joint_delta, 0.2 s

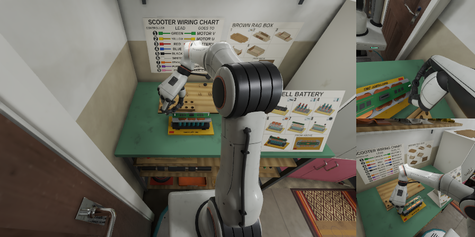R joints -5 23 87 -6 114 -166, 528 152 117, -1 3 -100, -62 78 3, 8, tips 25 46 154, 25 87 156, 9 64 89, -14 61 79, -31 59 72. Torso joints 371. Base. Camera 20 153 635, 66 -4 -75, -5 -100 0

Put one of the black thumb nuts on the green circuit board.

R497508493489513498492t501508497i501491496m500500501r500500500l501500500 B500500500
